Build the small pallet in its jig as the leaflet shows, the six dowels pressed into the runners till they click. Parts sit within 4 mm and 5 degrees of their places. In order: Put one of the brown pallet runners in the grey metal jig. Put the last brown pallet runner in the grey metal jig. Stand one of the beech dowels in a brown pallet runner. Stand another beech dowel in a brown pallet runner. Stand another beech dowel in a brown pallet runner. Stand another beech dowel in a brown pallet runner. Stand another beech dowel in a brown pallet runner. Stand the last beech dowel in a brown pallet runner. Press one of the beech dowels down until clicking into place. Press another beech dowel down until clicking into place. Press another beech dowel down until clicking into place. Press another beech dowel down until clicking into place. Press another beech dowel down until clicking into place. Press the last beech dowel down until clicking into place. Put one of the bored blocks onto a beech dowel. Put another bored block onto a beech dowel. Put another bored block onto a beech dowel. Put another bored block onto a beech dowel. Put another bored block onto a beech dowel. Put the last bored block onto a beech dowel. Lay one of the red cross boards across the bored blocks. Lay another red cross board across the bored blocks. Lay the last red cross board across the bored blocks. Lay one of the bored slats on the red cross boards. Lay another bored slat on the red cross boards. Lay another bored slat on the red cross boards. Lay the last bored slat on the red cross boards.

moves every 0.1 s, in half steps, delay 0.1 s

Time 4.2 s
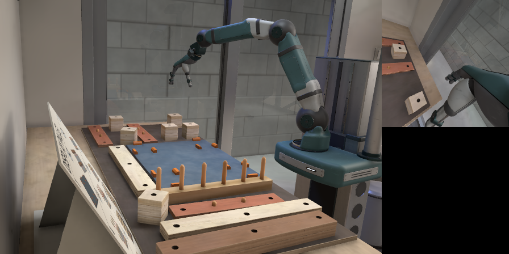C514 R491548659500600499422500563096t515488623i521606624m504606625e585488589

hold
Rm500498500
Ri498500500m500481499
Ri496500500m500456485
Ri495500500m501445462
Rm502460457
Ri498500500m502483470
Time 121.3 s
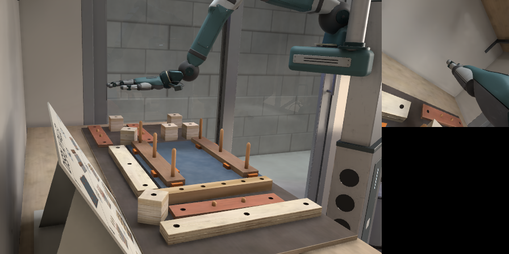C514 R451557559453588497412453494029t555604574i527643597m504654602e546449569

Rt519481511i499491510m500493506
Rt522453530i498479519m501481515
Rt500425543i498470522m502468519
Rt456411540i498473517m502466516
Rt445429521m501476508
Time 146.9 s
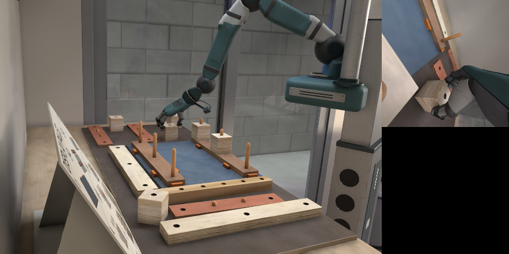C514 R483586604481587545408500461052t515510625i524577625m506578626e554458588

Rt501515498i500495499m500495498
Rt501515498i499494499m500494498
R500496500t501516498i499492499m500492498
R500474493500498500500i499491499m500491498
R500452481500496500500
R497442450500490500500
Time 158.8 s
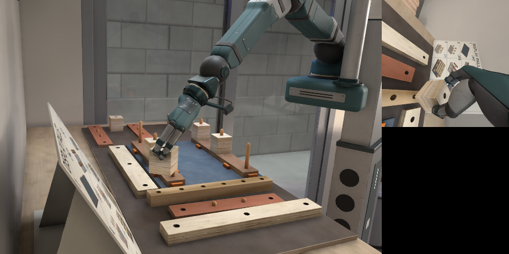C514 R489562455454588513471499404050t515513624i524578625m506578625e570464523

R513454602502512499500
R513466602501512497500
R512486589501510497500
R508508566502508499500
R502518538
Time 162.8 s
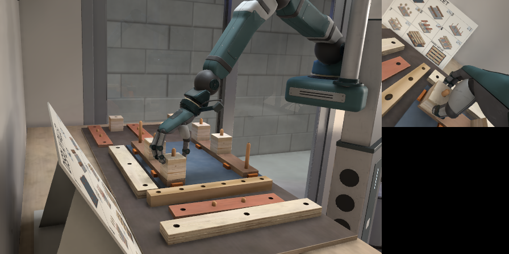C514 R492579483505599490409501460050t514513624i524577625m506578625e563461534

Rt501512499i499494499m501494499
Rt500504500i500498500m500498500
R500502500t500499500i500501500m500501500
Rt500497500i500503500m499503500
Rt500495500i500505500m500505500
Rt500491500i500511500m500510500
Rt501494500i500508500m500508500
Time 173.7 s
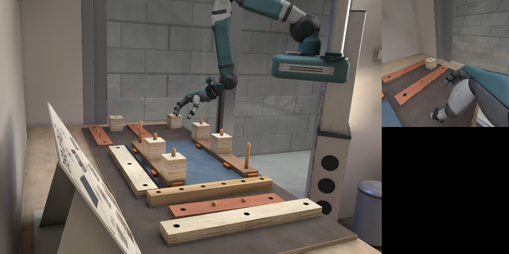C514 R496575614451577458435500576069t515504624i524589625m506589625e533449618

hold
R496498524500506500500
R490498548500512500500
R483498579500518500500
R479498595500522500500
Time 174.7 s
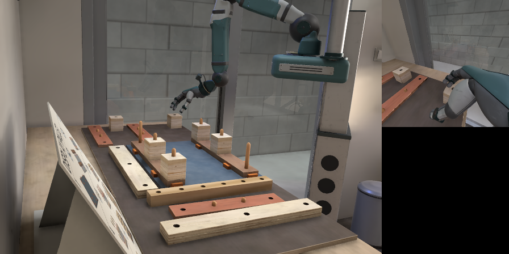C514 R489574645443576470454500589069t515504624i524589625m506589625e538448635

R493526554502510499500
R499522529
hold
hold
hold
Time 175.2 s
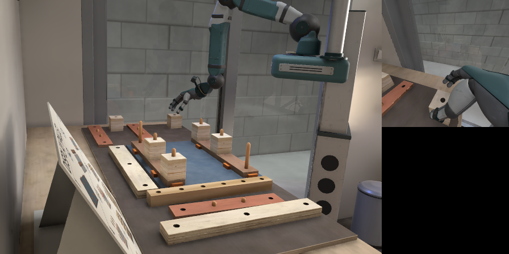C514 R487578657441577475461500592069t515504624i524589625m506589625e539452641

R501500502
hold
R501510502
R498526501
R499536503
R501534502
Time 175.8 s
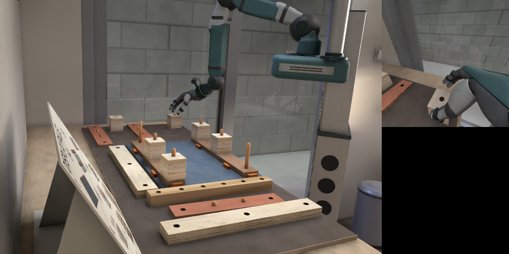C514 R487581658441577475461500592069t515504624i524589625m506589625e538455642

R501528502
R500524500
R500516500
R500508500
hold
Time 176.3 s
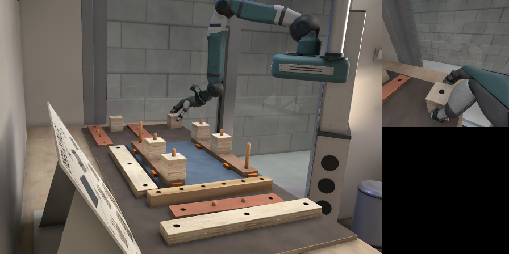C514 R487588658441577475461500592069t515504624i524589625m506589625e537462643

hold
Rt500505500i500495500m500495500
hold
Rt500505500i500495500m500495500
Rt500504500i500495500m500495500
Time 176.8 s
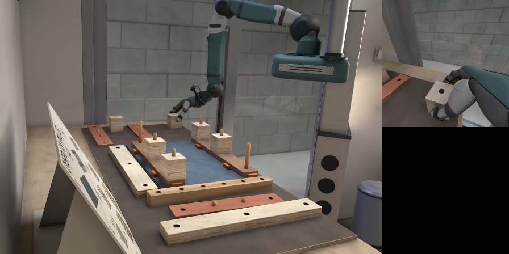C514 R487588658441577475461500592061t515508624i524584625m506585625e537462643

Rt500504500i500495500m500495500
Rt500504500i500495500m500495500
Rt500499500i500495500m500495500
Rt500501500i500499500m501500500
Rt500507500i500498500m500499500
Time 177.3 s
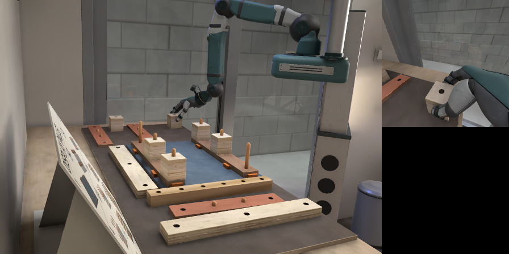C514 R487588658441577475461500592053t515510624i524578625m506578625e537462643

Rt501514499i500497500m500497499
R501496497t501516498i499494499m500494498
R499476491t501514498
R496456479498496501500t501515498i499491499m500491499
R491454447500490500500
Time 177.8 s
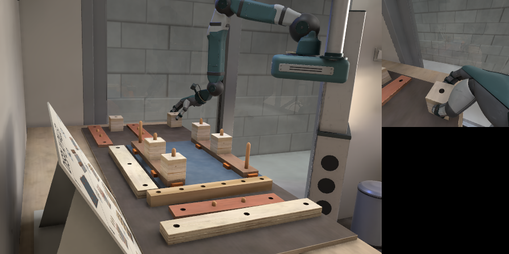C514 R487585657441577475460500592050t515514624i523579625m506579625e537460643

R485466415500482500500
R483476396500478500500
R484480390500476500500
R489480390500476500500
R490480389500476500500
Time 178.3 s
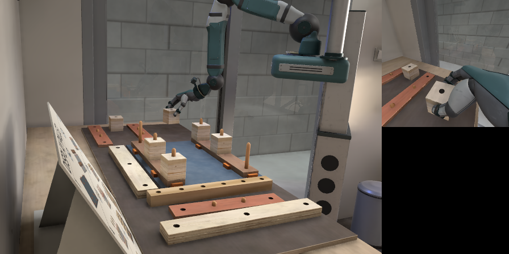C514 R484577634447577465445500584050t515513624i523578625m507578626e535452630

R493480389500476500500
R498482386500476500500
R503480386498474501500
R507482385498474501500
R510482386500474500500
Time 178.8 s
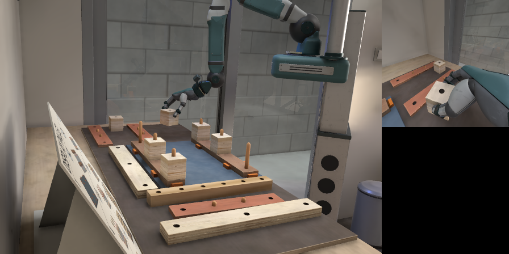C514 R483573606455577454429500570050t515513624i523578625m507578626e533447613

R514480388500474500500
R519480390498476501500
R524480389498476501500
R531480390500474500500
R537480393500474500500
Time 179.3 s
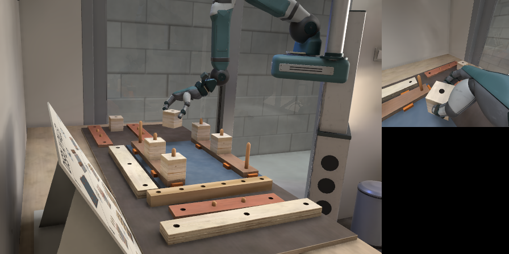C514 R488568578466577446415500552050t515513624i523578625m507578626e536442596

R542480397500474500500
R548482398499474498500
R553480399499474498500
R558480403497474499500
R562480406498474501500
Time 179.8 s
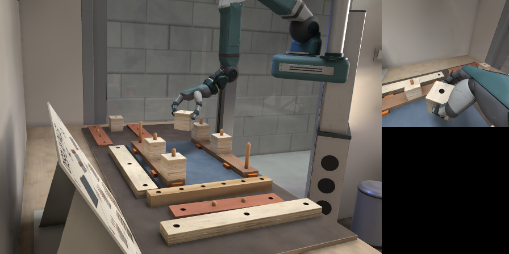C514 R500563552480577440405500532050t515513624i523578625m507578626e543437580

R564480409500474500500
R570480412499474498500
R574478415499474498500
R579480419500474500500
R581480422500474500500
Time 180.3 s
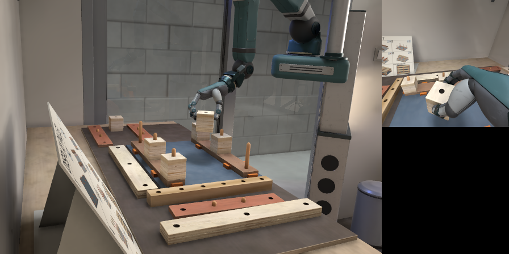C514 R518558530494577437400500509050t515513624i523578625m507578626e553432567

R584480427500474500500
R588480429500474500500
R590488436499474498500
R588496444499476498500
R570510457500480500500
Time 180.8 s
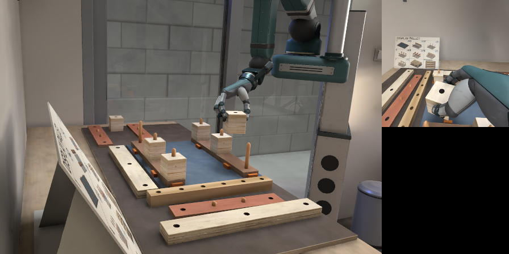C514 R540554513509577437401500486050t515513624i523578625m507578626e566427557

R549518472498486501500
R525514487
R509506495499498498500
hold
hold
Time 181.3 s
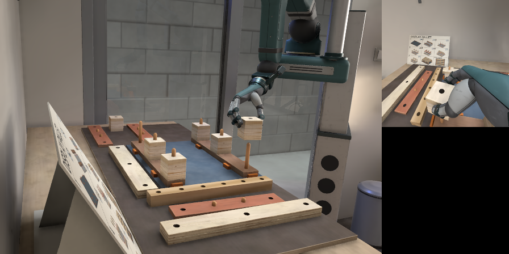C514 R548556508514577438402500478050t515513624i523578625m507578626e570430551

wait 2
R503510501501498502500
R503520501
R503524501501498502500
R501524502
R501530502
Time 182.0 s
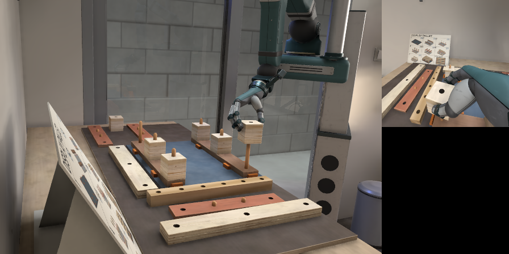C514 R548560508514578438403499477050t515513624i523578625m507578626e568433549

R498536501
R500542500504498500500
R500542500508494502500
R500534500512492504500
R499526498515490505500
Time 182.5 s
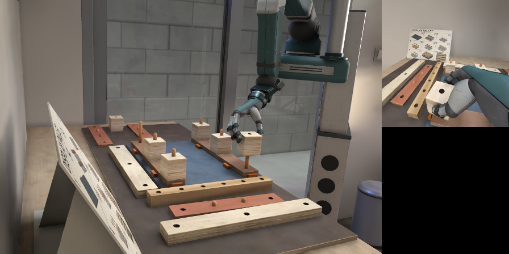C514 R549569508515579441403499475050t515513624i523578625m507578626e565442545

R499522498517488504500
R499522498517488504500
R499524498516486507500
R499526498513486506500t499515498i500492499m499492497
R500524500509490504500
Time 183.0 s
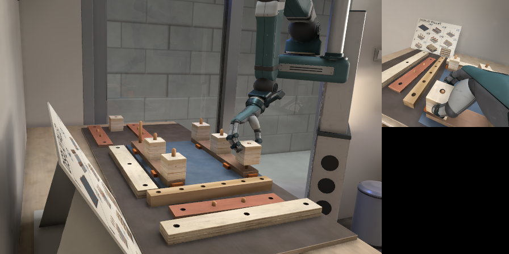C514 R548576507517587454406499465050t515513624i523578625m507578626e565444544

R500522500506496501500
R498512501503498501500
R499504503
hold
hold
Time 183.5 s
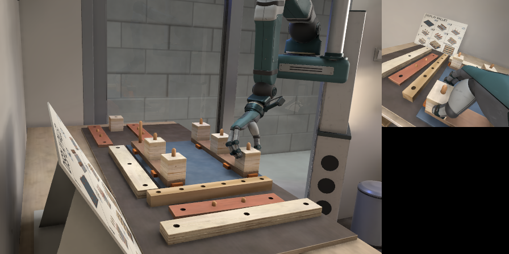C514 R548581507517590459408499460050t514513624i524578625m506578625e564447543

Rt501511499i500494500m500494499
R500500500t500504500i500498500m500498500
Rt500499500i500501500m500501500
Rt500497500i500503500m500503500
Rt500495500i500505500m500505500
Rt500491500i500510500m500509500
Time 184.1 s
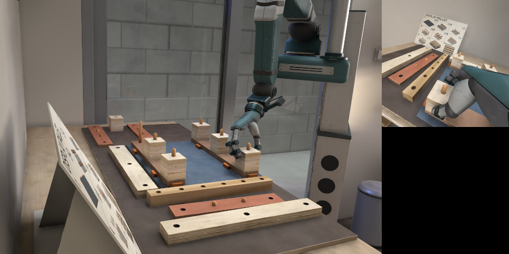C514 R548581507517590459408499460055t515511624i524581626m506581625e564447543

Rt500494500i500508500
hold
R500496500t501500500
R500476500
R498452501
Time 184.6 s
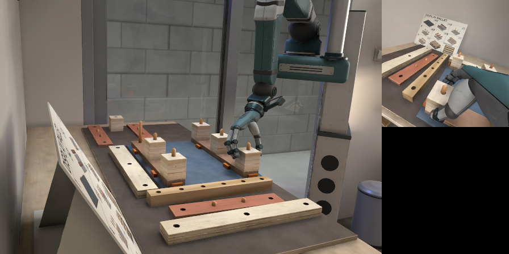C514 R548580507517590459408499460070t515504624i524589626m506589625e564447543

R492428502501500502500
R480418503502500503500
R448434506507500507500
R417460514512502512500
R398482525513502513500
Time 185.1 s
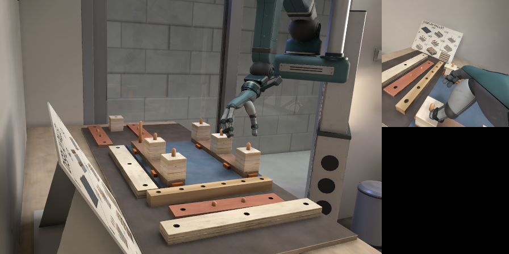C514 R541564509513592462408497461070t515504624i524589626m506589625e567432551

R395494536514502515500
R399498550514502515500
R404500561516502514500
R409500570517502513500
R413500577517502513500
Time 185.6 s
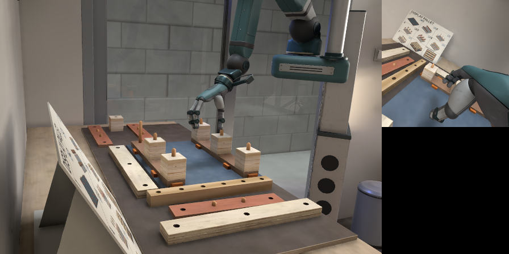C514 R515563520501597474408491461070t515504624i524589626m506589625e559430562

R419500582516504511500
R422500588516504511500
R428500589518502510500
R429500591518502510500
R432500591520502509500
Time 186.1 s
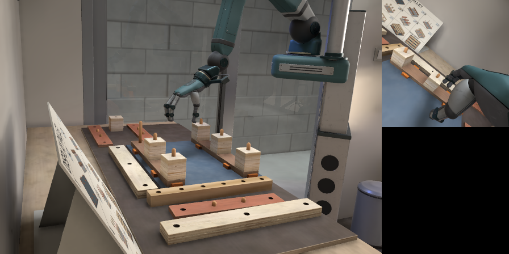C514 R495563541492599489408488462070t515504624i524589626m506589625e550431573

R433500593519502507500
R431502594519502507500
R430502592518502506500
R428500589518502506500
R428502589517502504500
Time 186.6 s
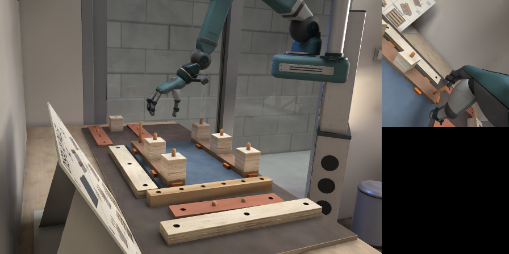C514 R478563565486599505408489461070t515504624i524589626m506589625e544433585

R425508588517502504500
R424514587517502504500
R426518585515502502500
R426518585514502503500
R426518585514502503500
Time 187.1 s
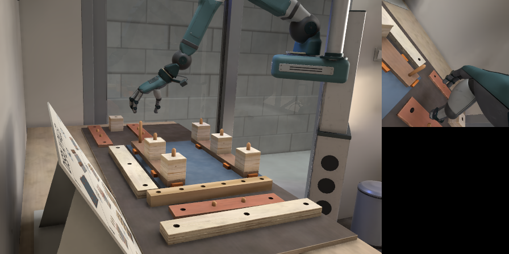C514 R458566587484597519408493461070t515504624i524589626m506589625e537440596

R426518585513502502500
R425518584513502502500
R425516584513500502500
R427516584512500500500
R428516586512502500500
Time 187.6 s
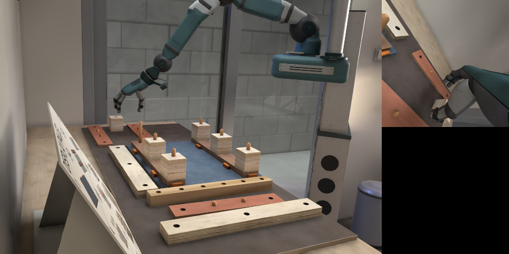C514 R439571609484594530408496462070t515504624i524589626m506589625e530453606

R431516587510502501500
R435516582510502501500
R451524561508500502500
R469532538506500501500
R487524517
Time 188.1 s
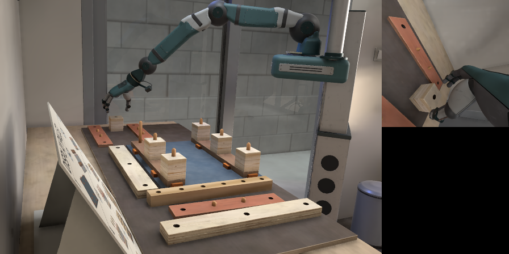C514 R423576628485591538407500462070t515504624i524589626m506589625e527471615

R496510505
hold
R500500500
R500502500
R500516500
R500532500
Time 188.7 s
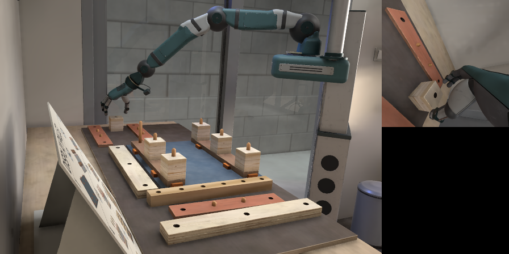C514 R422579630485591538407500463070t515504624i524589626m506589625e526477616

R500536500
R500532500
R500524500
R500520500
hold
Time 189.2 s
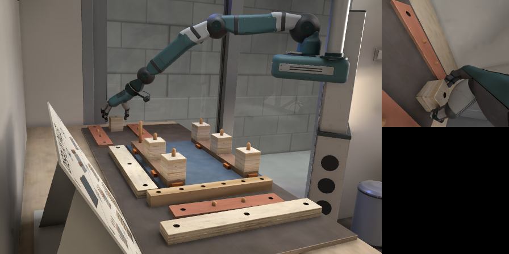C514 R422586630485591538407500463070t515504624i524589626m506589625e526484616

hold
hold
R500500500
Rt500505500i499496500m500495500
hold
Rt500505500i500496500m500495500
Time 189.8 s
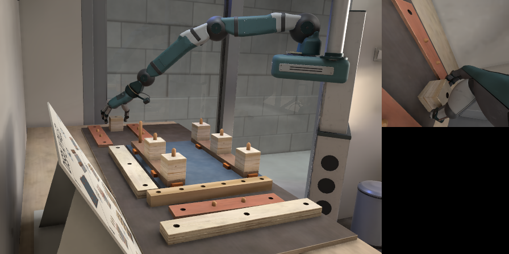C514 R422588630485591538407500463068t515505624i524588626m506588625e526486616

Rt500504500i500496500m500495500
Rt500504500i500496500m500495500
Rt500504500i500496500m500495500
Rt500504500i500495500m500495500
Rt500499500i500495500m501500500
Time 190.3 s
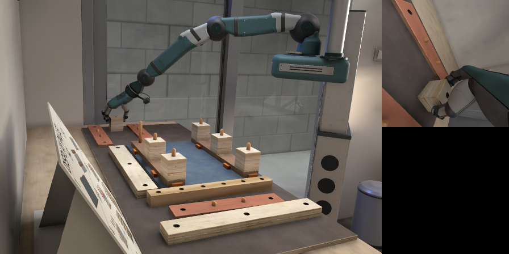C514 R422588630485591538407500463054t516512624i524582626m506580625e526486616

Ri500495500
Rt500504500i500499500m500498500
Rt500512499i500498499m500495499
Rt501517498i499495499m499492498
R499496498i499494499
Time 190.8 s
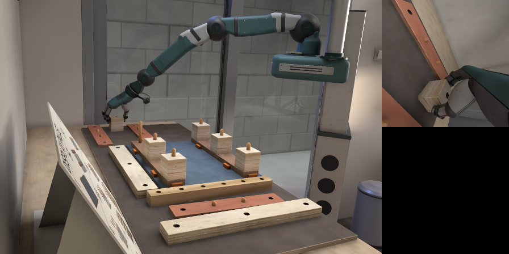C514 R422588630485591538407500463051t515513624i524579625m507579625e526486616

R503476493t501516498i499492499m500491498
R509452485500498500500
R524442459500494500500t500515498
R536446433500490500500
R546452418500488500500
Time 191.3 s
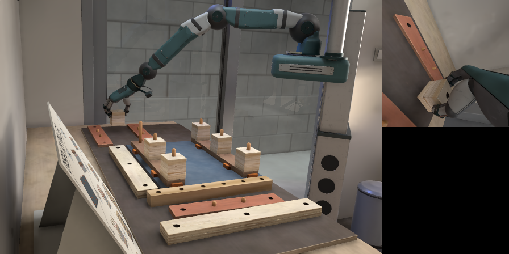C514 R425579624483591538408500460050t516513624i523579625m507578625e526475614

R548454414499488498500
R550456413499486498500
R549458411499486498500
R549458411499486498500
R549458409499484498500
